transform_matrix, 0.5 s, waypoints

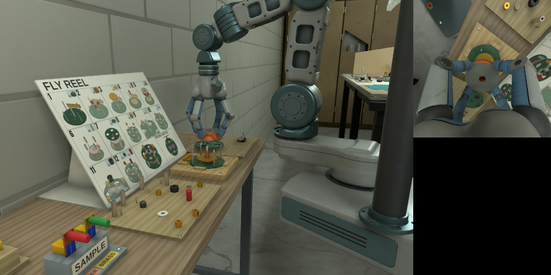R 451 143 114, 0 0 -100, 94 33 0, 63, tips 0 -40 157, 41 0 157, 0 42 157, -41 0 157. Base. Camera -233 713 317, 75 -62 -25, -64 -77 -1
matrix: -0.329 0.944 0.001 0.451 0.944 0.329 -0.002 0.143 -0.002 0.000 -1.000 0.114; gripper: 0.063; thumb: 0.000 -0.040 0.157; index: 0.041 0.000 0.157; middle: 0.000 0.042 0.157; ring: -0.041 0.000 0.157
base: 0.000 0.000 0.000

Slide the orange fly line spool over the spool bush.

matrix: -0.347 0.938 0.001 0.448 0.938 0.347 -0.001 0.151 -0.001 0.001 -1.000 0.110; gripper: 0.048; thumb: 0.000 -0.027 0.152; index: 0.020 0.000 0.150; middle: 0.000 0.019 0.150; ring: -0.019 0.000 0.150
